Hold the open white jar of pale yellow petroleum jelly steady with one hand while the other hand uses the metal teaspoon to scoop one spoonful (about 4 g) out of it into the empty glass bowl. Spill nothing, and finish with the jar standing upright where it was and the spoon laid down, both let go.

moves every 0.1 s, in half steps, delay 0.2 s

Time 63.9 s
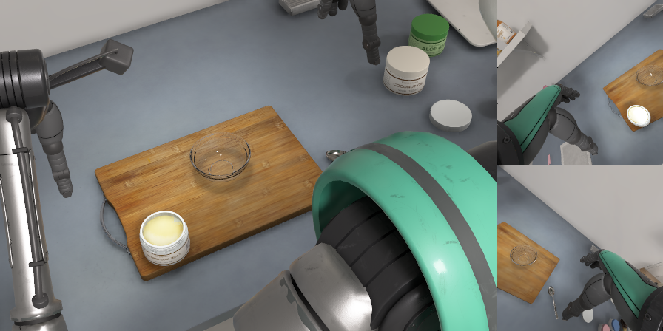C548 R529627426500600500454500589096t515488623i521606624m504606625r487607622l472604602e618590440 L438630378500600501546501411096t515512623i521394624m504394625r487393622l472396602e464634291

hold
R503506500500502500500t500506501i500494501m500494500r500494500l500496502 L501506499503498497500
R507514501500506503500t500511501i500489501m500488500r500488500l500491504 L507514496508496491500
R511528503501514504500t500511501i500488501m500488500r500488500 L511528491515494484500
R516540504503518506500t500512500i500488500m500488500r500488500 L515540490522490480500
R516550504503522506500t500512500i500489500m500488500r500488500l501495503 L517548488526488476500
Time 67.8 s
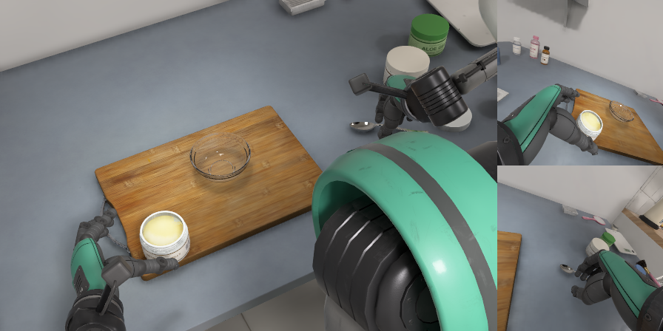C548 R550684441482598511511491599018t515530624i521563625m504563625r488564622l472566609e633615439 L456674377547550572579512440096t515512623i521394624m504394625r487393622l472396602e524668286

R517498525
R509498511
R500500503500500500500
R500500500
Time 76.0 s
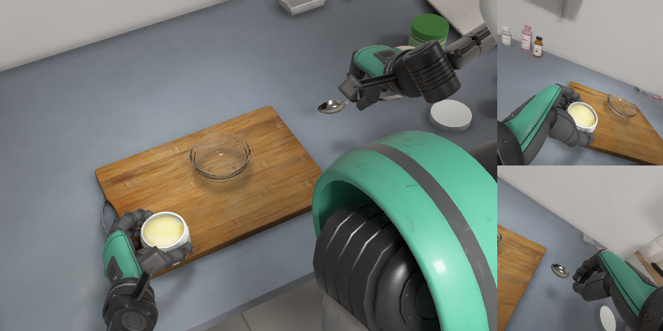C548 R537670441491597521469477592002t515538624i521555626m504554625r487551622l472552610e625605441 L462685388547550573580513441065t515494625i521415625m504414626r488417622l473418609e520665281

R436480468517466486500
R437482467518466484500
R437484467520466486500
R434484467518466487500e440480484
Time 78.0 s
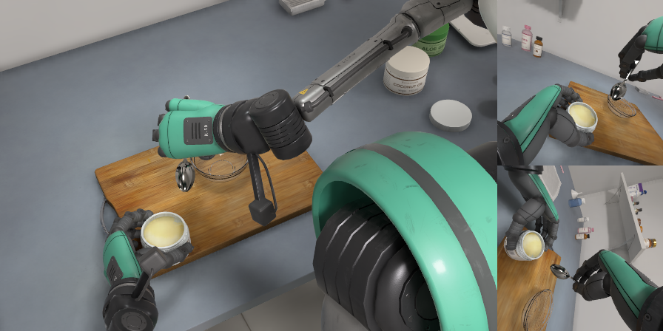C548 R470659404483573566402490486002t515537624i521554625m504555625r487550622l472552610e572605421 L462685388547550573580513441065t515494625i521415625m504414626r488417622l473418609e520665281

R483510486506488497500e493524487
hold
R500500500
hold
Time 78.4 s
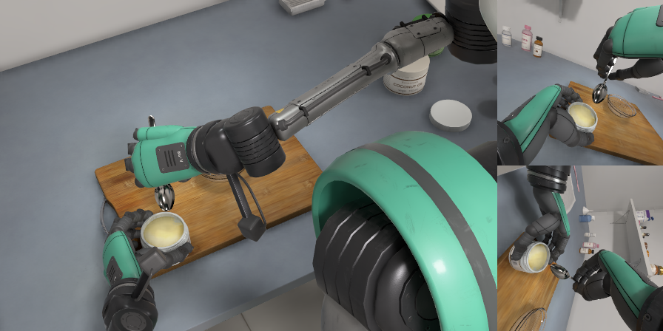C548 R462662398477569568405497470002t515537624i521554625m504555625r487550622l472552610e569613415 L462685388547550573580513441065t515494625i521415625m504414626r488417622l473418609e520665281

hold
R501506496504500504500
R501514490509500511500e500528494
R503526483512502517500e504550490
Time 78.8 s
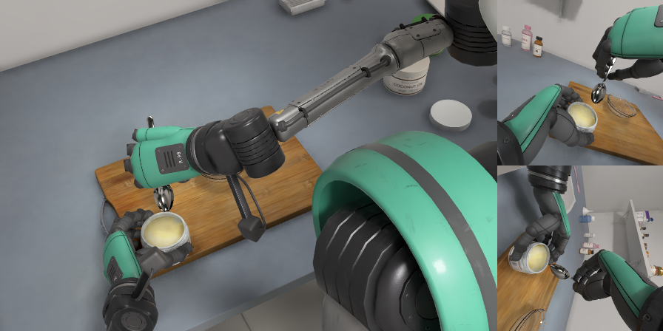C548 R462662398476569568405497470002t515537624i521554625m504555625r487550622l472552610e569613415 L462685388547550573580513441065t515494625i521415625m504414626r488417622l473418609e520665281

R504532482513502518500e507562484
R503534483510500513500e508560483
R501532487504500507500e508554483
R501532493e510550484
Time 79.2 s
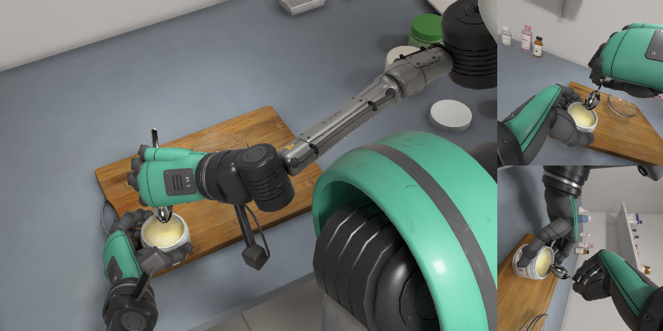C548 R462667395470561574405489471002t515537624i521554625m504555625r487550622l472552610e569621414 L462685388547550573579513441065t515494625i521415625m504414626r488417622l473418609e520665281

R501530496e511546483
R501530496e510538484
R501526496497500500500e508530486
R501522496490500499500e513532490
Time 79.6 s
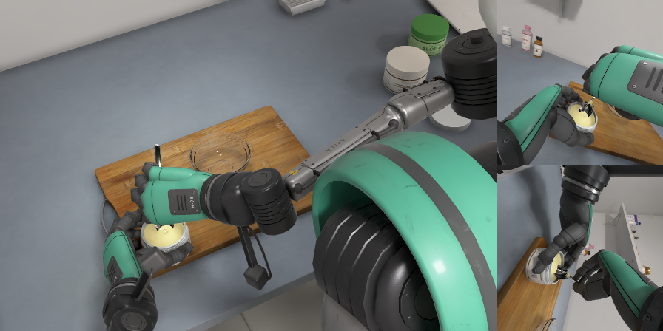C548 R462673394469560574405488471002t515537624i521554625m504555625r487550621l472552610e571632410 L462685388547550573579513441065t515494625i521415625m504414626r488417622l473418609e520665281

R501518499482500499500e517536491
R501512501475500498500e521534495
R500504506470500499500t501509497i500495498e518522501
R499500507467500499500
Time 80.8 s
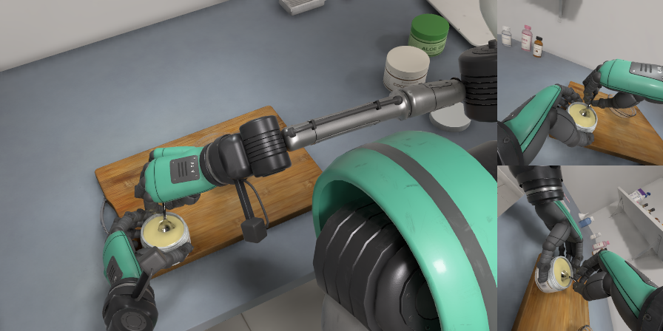C548 R462679395472591532405478481002t515538624i521554625m504555626r487550621l472552610e579638413 L462685388547550573580513441065t515494625i521415625m504414626r488417622l473418609e520665281

R500484511473500499500t500506498m500498499l500501500e503470523
R502476510479500499500t500505498e503472520
R500474508483500497500t501506498i500497499
R500476506487500499500t501506498i500496499m500499500
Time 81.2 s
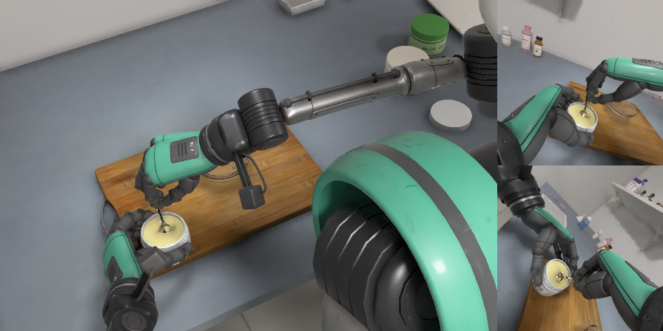C548 R462678396473595513404475485000t515542623i521553625m504553625r487550621l472552610e579633418 L462685388547550573580513441065t515494625i521415625m504414626r488417622l473418609e520665281

R500482506492500500500
R500490503
Rt501502500i500498499r500501500
Rt501501500
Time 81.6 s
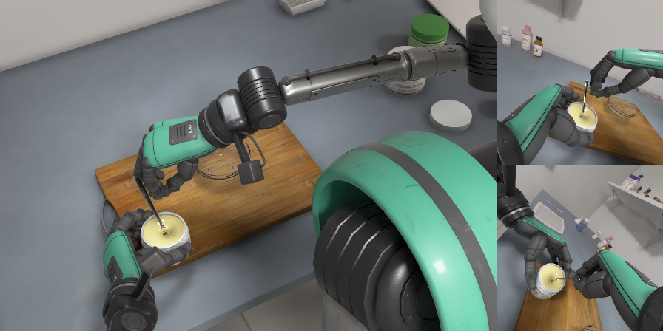C548 R462673397474596505404475487000t515543623i521553625m504552625r487550621l472553610e580630420 L462685388547550573580513441065t515494625i521415625m504414626r488417622l473418609e520665281

hold
hold
hold
R501496501494506500500t500501500i500499500m500502501r500501500l500502500e500490506
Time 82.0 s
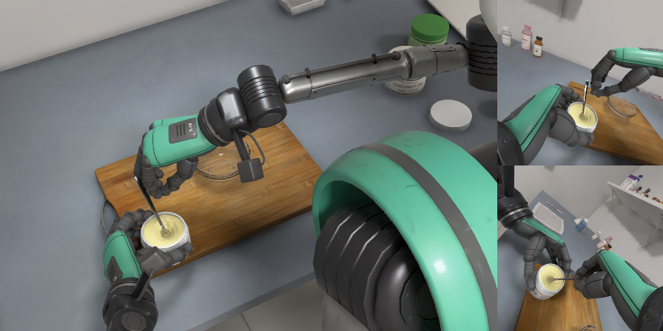C548 R462673397474596505404475487000t515542624i521553625m504552624r487550621l472553610e580630420 L462685388547550573580513441065t515494625i521415625m504414626r488417622l473418609e520665281

R500494503489512500500t500495500i500505500m500506501r500507501l500505500e502486510
R500490506480520503500t500489500i500510500m500511500r500511500l499513500
R502488507476526505500t500487500i500512500m500511500r501508499l500512500e510500507
R503486508473528505500r500509500e511498508
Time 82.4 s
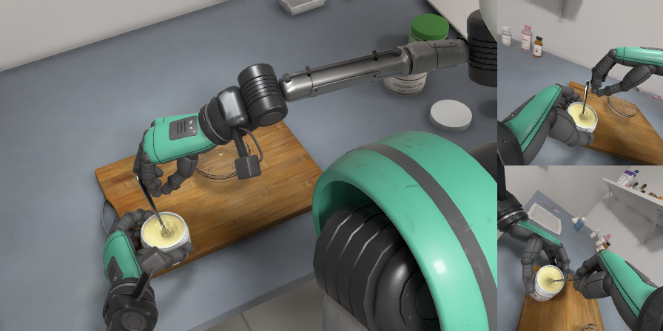C548 R462673397474596502404474494001t515540624i521555625m504556625r487555622l472556610e580629421 L462685388547550573580513441065t515494625i521415625m504414626r488417622l473418609e520665281

R503486508473528505500l501504499e510500507
R502492507473530505500e510502507
R502490507473530505500e509504506
R502490507473530505500l500501500e509506503
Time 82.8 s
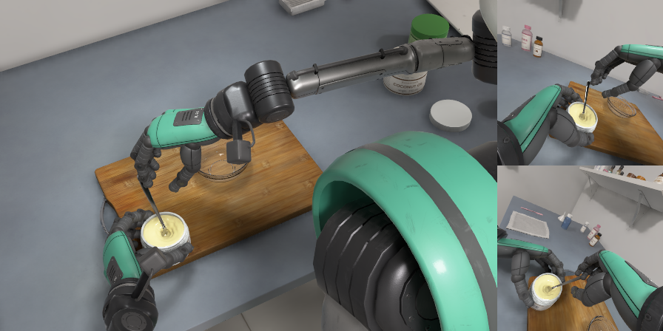C548 R462670399470595489406472518022t515528624i521565625m504565625r487565622l473567609e582629422 L462685388547550573580513441065t515494625i521415625m504414626r488417622l473418609e520665281

R503492506473528505500e507504504
R500492506473528505500e507506501
R502496507473530505500e507518496
R500498506473530505500
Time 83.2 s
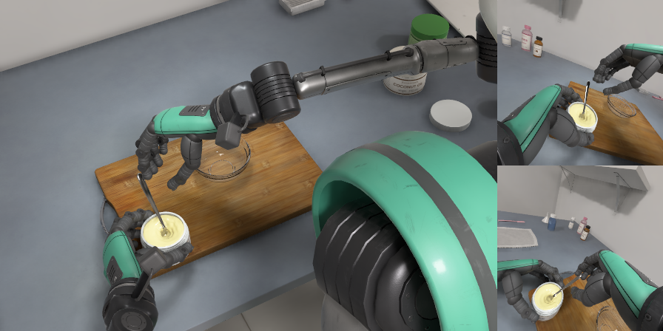C548 R462668400464591479413475541022t515528624i521566625m504565625r487566622l473568609e584630423 L462685388547550573580513441065t515494625i521415625m504414626r488417622l473418609e520665281

R501498504473528505500
R501498504473528505500e506522491
R501498504473530505500e503508497
R500500506473530505500
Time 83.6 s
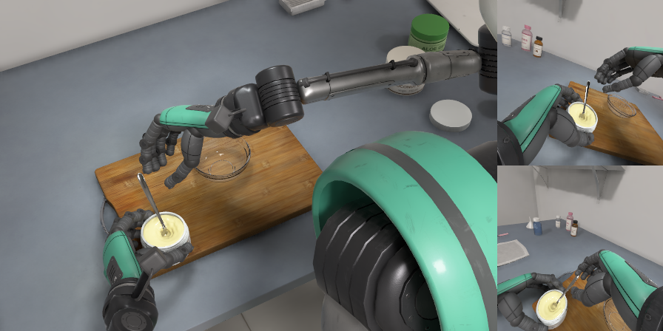C548 R462667400456584470424482562022t515528624i521566625m504565625r487566622l473568609e585634422 L462685388547550573579513441065t515494625i521415625m504414626r488417622l473418609e520665281

R500500506473528505500e501514493
R500500503473528505500e500506497
R500500503473528505500e499490504
R500500503473530505500e496482507
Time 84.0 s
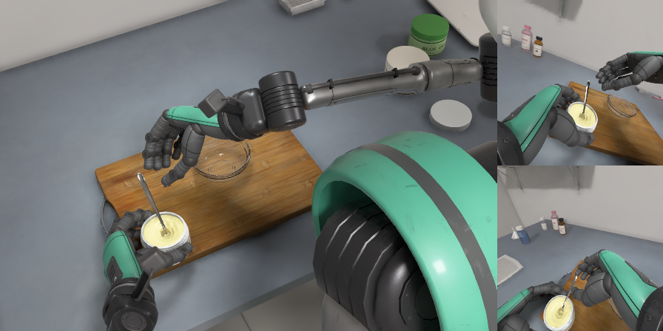C548 R462667401447577464439494579022t515528624i521566625m504565625r487566622l473568609e586637420 L462685388547550573580513441065t515494625i521415625m504414626r488417622l473418609e520665281

R500502503473530505500e494480509
R500504503473528505500e493480507
R500502503473528505500e493490502
R499502504473530505500
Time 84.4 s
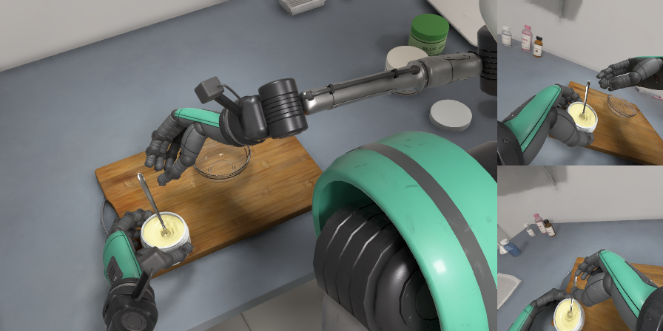C548 R461667402437568463456508589022t515528624i521566625m504565625r487566622l473568609e585634422 L462685388547550573580513441065t515494625i521415625m504414626r488417622l473418609e520665281

R500506500472530503500e494508492
R499506501473528505500e494500494
R500506503473528505500
R499508501473528505500
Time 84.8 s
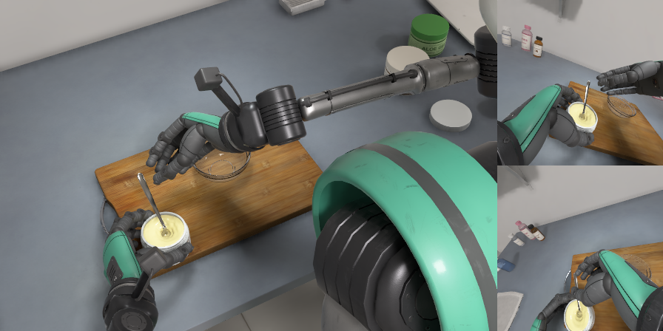C548 R461668402427559464474525593022t515528624i521566625m504565625r487566622l473568609e584634421 L462685388547550573580513441065t515494625i521415625m504414626r488417622l473418609e520665281

R499510501473530505500
R497508500473530505500e493518482
R497510500473530505500e491506489
R497512500473528505500e487496493
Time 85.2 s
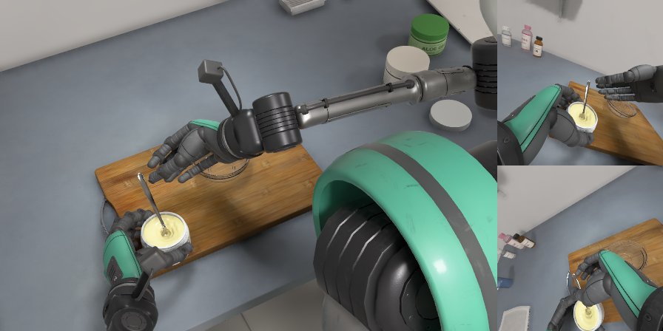C548 R460669403419550469492542590022t515528624i521566625m504565625r487566622l473568609e583637418 L462685388547550573580513441065t515494625i521415625m504414626r488417622l473418609e520665281

R497512500473528505500e490504487
R497512500473528505500e490512482
R497514497473528505500
R496510499479524505500
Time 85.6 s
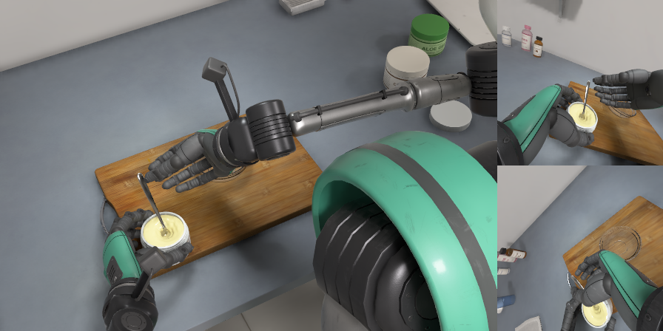C548 R459671403412542478508559580022t515528624i521566625m504565625r487566622l473568609e581638416 L462685388547550573580513441065t515494625i521415625m504414626r488417622l473418609e520665281

R497508500484518502500
R500502500492510500500
hold
hold
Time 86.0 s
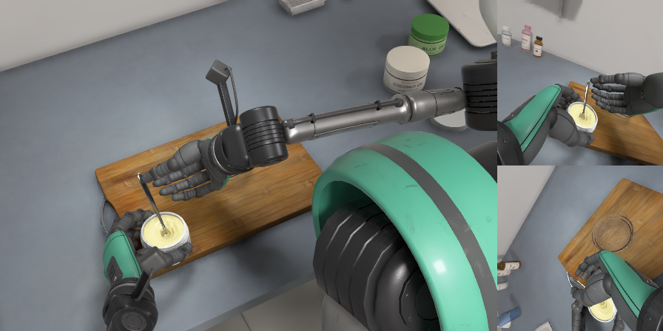C548 R458673404408538486518570569022t515528624i521566625m504565625r487566622l473568609e580641412 L462685388547550573580513441065t515494625i521415625m504414626r488417622l473418609e520665281

R500500500
hold
R499502501500498503500
R497504503497498506500
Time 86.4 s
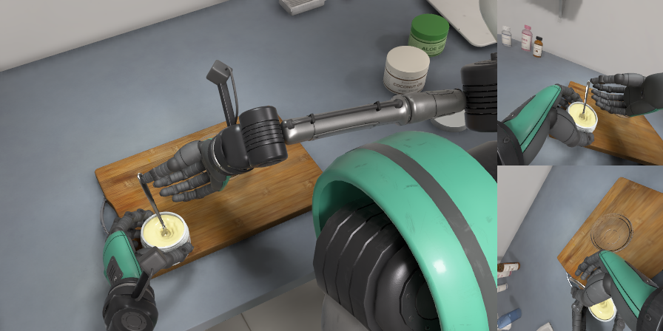C548 R459673404408538486518570569022t515528624i521566625m504565625r487566622l473568609e579642411 L462685388547550573580513441065t515494625i521415625m504414626r488417622l473418609e520665281

R494508503496496510500
R492512506495496514500
R489516506495494517500
R487514504493494518500
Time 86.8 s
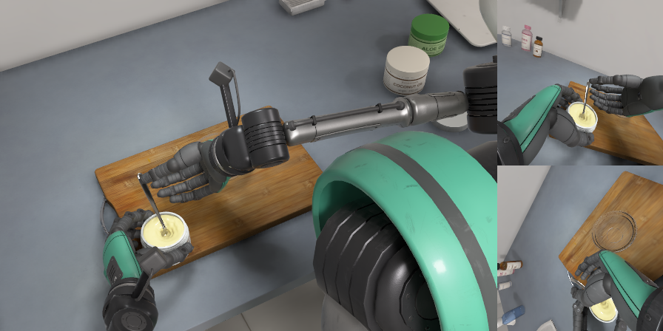C548 R458674404407533484514572568022t515528624i521566625m504565625r487566622l473568609e580643411 L462685388547550573580513441065t515494625i521415625m504414626r488417622l473418609e520665281

R489510503493494516500
R492506500495496511500
R494502500497498509500
hold
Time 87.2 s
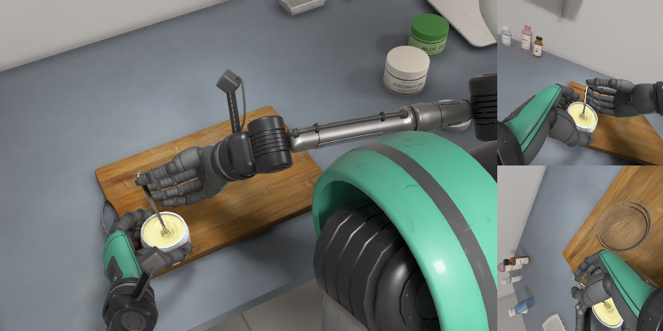C548 R455676405405521479503576565022t515528624i521566625m504565625r487566622l473568609e583646410 L462685388547550573580513441065t515494625i521415625m504414626r488417622l473418609e520665281

R500500500500500500500
hold
Rt500504500i500496500m500495500r500495500l500496500
hold
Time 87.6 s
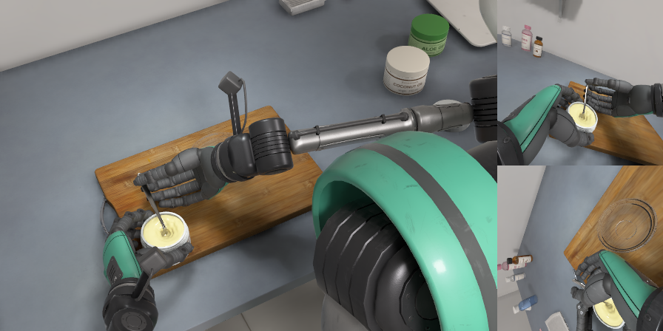C548 R454676405404519478500577564022t515528624i521566625m504565625r487566622l473568609e583647410 L462685388547550573580513441065t515494625i521415625m504414626r488417622l473418609e520665281

Ri500495500m500495500r500495500l500496500
Rt500503500i500495500m500495500r500495500l500496500
Rt500503500i500495500m500495500r500495500l500496500
Rt500503500i500495500m500495500r500494500l500496500
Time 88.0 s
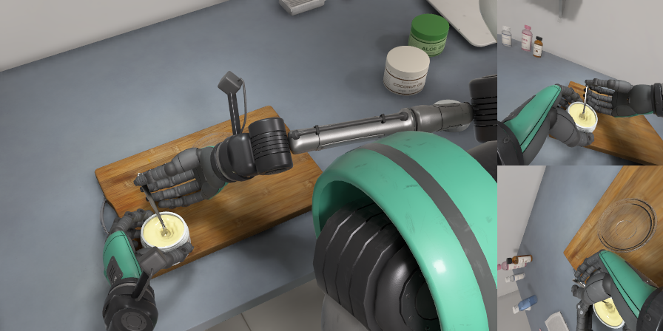C548 R454676405404519478501577564014t515532624i521561625m504560625r487560622l473564609e583646410 L462685388547550573580513441065t515494625i521415625m504414626r488417622l473418609e520665281

Rt500503500i500495500m500495500r500494500l500496500
Rt500503500i500495500m500495500r500495500l500496500
Rt500503501i500495500l500496500
Rt500504501l500496500
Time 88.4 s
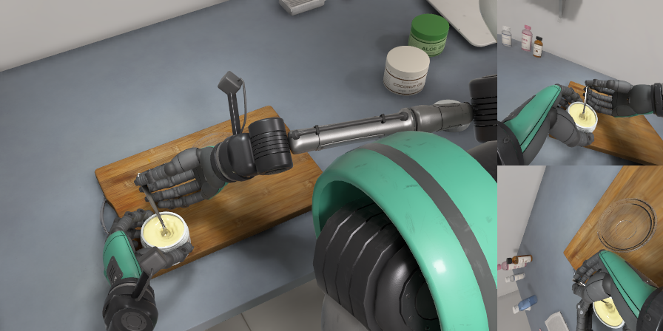C548 R454676405404519478501577564004t515535624i521555626m504553626r487553622l472558609e583646410 L462685388547550573580513441065t515494625i521415625m504414626r488417622l473418609e520665281

Rt500501500i500499500r500498500l500495500
Rt501509496i499495497m501497498r500496500l500494500
Rt502517493i499491496m501494497
Rt502522490i499488494m501493496
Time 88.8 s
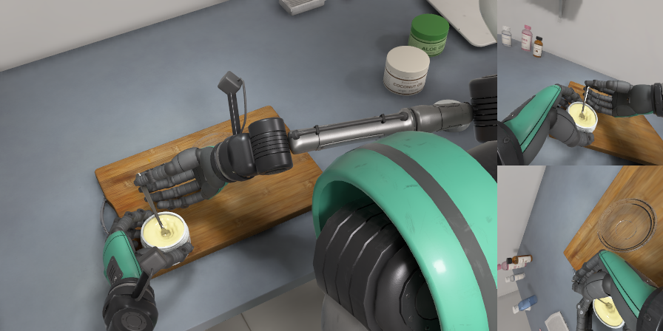C548 R454676405404519478501577564000t515537625i521552626m504552626r487550622l472553609e583646410 L462685388547550573580513441065t515494625i521415625m504414626r488417622l473418609e520665281

Ri499489495r501496498
Rt502520492i498488495m500493497r501495498
hold
Rr501496498
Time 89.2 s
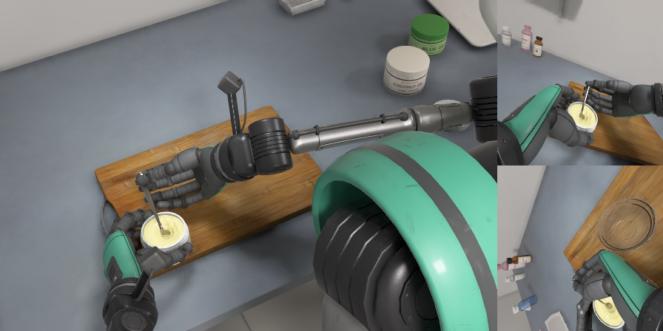C548 R454676405404519478501577564000t516539623i522551625m505551625r487548622l472549609e583646410 L462685388547550573580513441065t515494625i521415625m504414626r488417622l473418609e520665281

hold
R501500499
hold
hold
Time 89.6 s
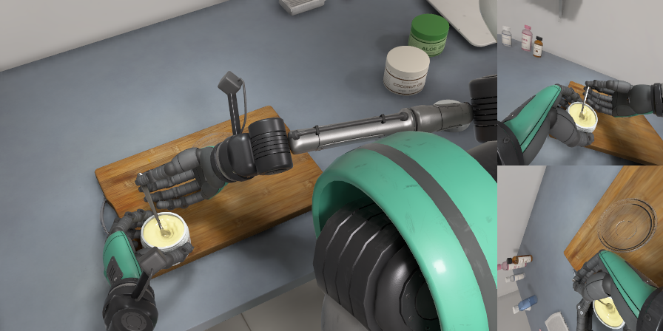C548 R454676405404519478501576564000t515539624i520551625m504550625r487548622l472549609e583647410 L462685388547550573580512441065t515495624i521415625m504414626r488417622l473418609e520665281

R499500501496500499500e497492506
R497498503494500497500
R497498506491500494500
R497498509489500495500
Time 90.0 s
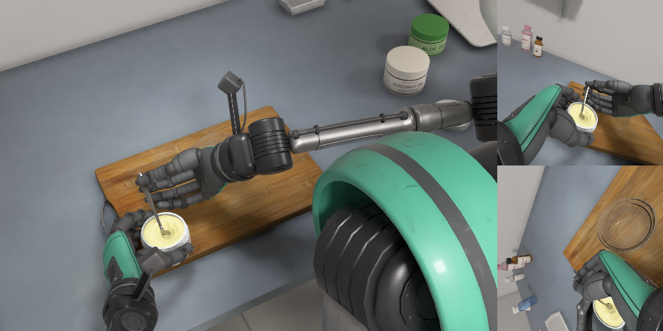C548 R454677405404519478501577563000t515539624i520551625m504550625r487548622l472549609e583646410 L462685388547550573580512441065t515495624i521416625m504414626r488417622l473418609e520665281

R497498509486500495500e492484509
R497496509484500493500e492478511
R496496507486498492500e490476513
R496496507486498495500e490478510
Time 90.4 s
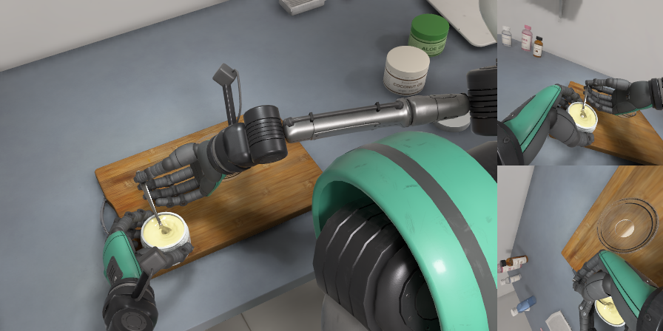C548 R454677406405521477504582557000t515539624i520551625m504550625r487547622l472549609e582644411 L462685388547550573580512441065t515495624i521415625m504414626r488417622l473418609e520665281

R496498507486498495500e492478511
R497496509483498495500e493478510
R499496507483498495500e493480510
R497490506483498497500
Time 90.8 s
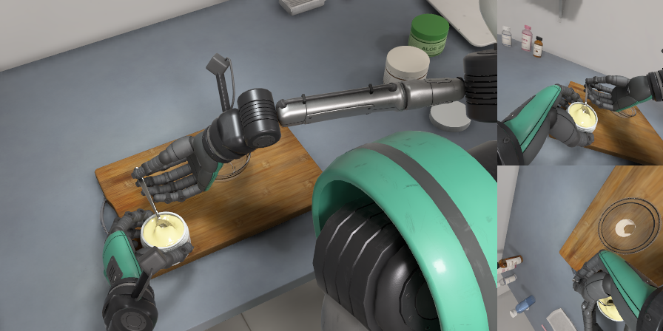C548 R453676407406522473507587549000t515539624i520551625m504550625r487547622l472549609e580639414 L462685388547550573580513441065t515495624i521415625m504414626r488417622l473418609e520665281

R497488506486498497500e496482510
R497484506489498500500e496480513
R496480507489498500500e497480511
R496482507489498500500e497484509
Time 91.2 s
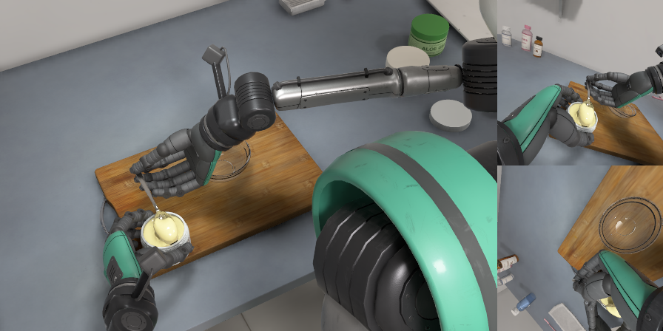C548 R452674408407521470508592539000t515539624i520551625m504550625r487546621l472549609e579636415 L462685388547550573580513441065t515495624i521415625m504414626r488417622l473418609e520665281

R497484506492498500500e497484509
R500490503494498500500e499486507
R500492503e499490504
R500496500499500501500
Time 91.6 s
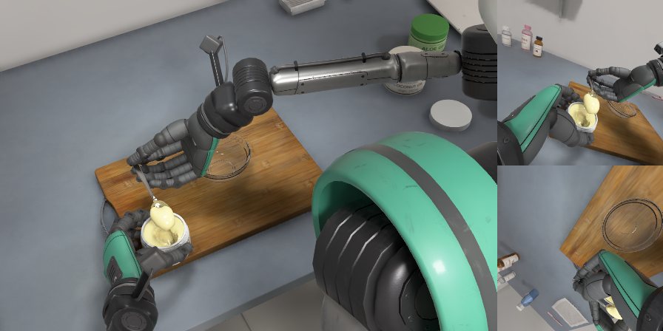C548 R452671410407519467508594533000t515539624i520551625m504550625r488546621l472549609e578632417 L462685388547550573580513441065t515495624i521415625m504414626r488417622l473418609e520665281

Rt501520492r500498499
R500500500
hold
hold
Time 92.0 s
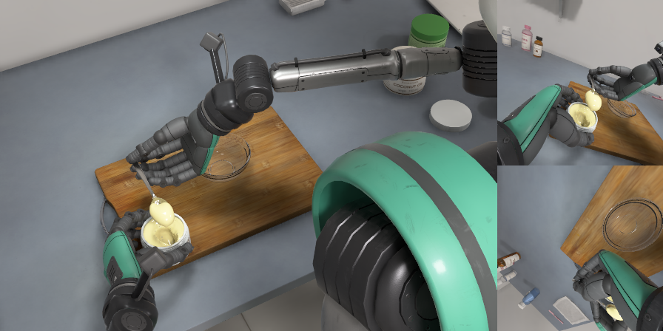C548 R452670410407518467507595532000t515539624i520551625m504550625r487546621l472549609e578631418 L462685388547550573580512441065t515495624i521415625m504414626r488417622l473418609e520665281

hold
hold
hold
hold
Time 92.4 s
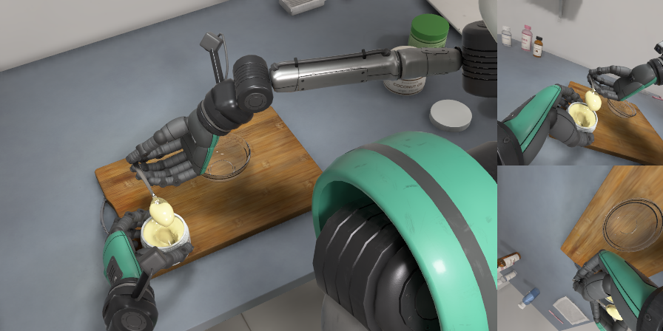C548 R451671410407518467507595532000t515539624i520551625m504550625r487546621l472549609e578631418 L462685388547550573580513441065t515495624i521415625m504414626r488417622l473418609e520665281

R499492499506500503500
R499486496514498505500
R497476494524496512500
R498470493531494516500
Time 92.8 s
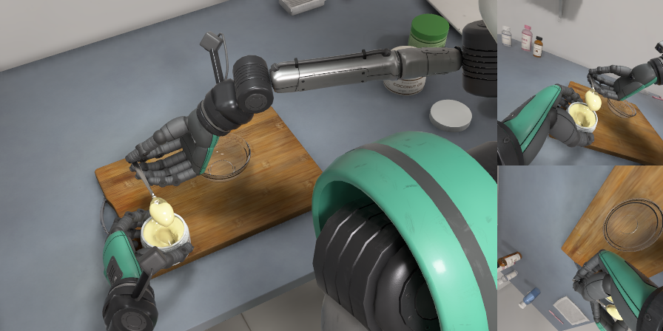C548 R451670410407518467506594534000t515539624i520551625m504550625r487546621l472549609e578631418 L462685388547550573580512441065t515495624i521415625m504414626r488417622l473418609e520665281

R500466489533494518500
R500468486534494516500
R501470484534494516500
R501472482536494518500e511520497
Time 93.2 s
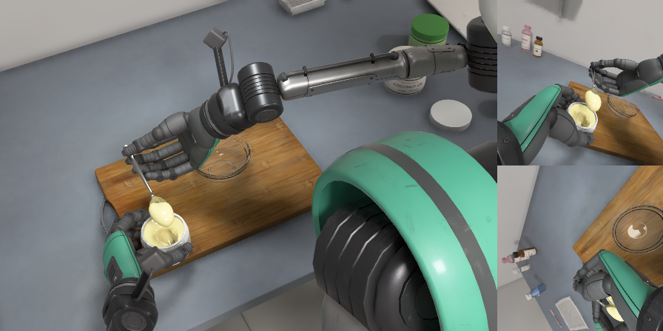C548 R451664408407515467495584553000t515539624i520551625m504550625r487546621l472549609e580631420 L462685388547550573580512441065t515495624i521415625m504414626r488417622l473418609e520665281

R504472482534496519500
R504474479534496519500
R505474477533494518500
R507476473534494516500
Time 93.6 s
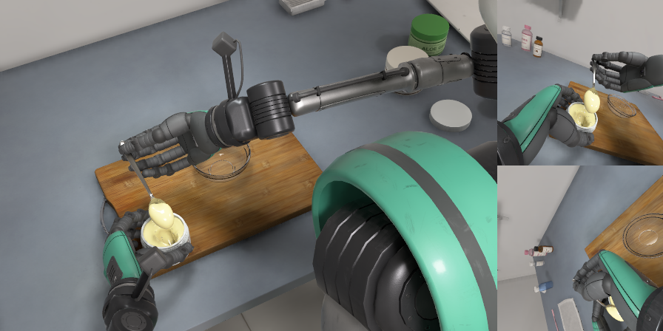C548 R451658404406511467483568572000t515539624i520551625m504550625r487546621l472549609e582634420 L462685388547550573580512441065t515495624i521415625m504414626r488417622l473418609e520665281

R508476474536494518500t500520492r501499500e513530487
R508480472536494518500e512534484
R511484472533494518500
R511486469533494518500
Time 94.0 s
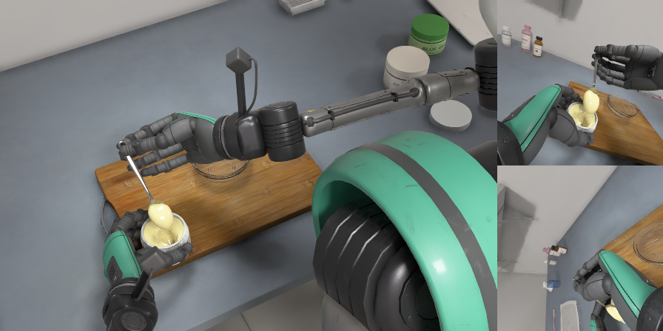C548 R453653399407508465472546585000t515539624i520551625m504550625r487547622l472549609e585638418 L462685388547550573579512441065t515495624i521415625m504414626r488417622l473418609e520665281

R512488470534494519500
R511488469536494518500
R514492469536494518500e515534479
R512494467533494518500e515536476
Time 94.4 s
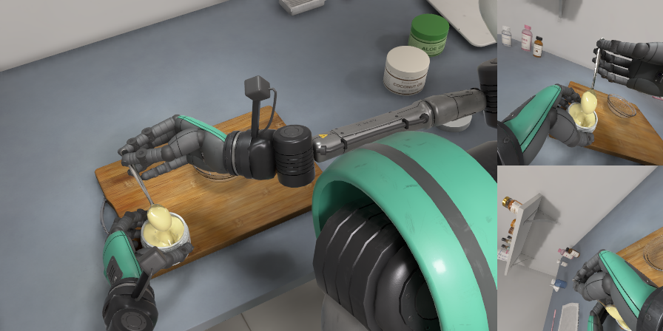C548 R455650393407505463464520591000t515539624i520551625m504550625r488547622l472549609e587644416 L462685388547550573580512441065t515495624i521415625m504414626r488417622l473418609e520665281

R511498474527496515500e514532477
R508498480520498511500e510524481
R504498490511498505500e507514487
R501498496e503506494
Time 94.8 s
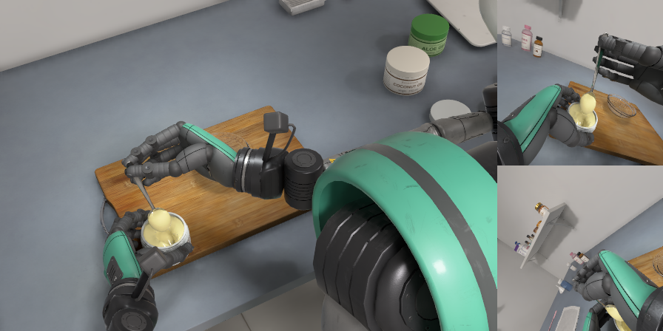C548 R457649387408503461461497592000t515539624i520551625m504550625r488547622l472549609e590650412 L462685388547550573580513441065t515495624i521415625m504414626r488417622l473418609e520665281

hold
hold
hold
hold
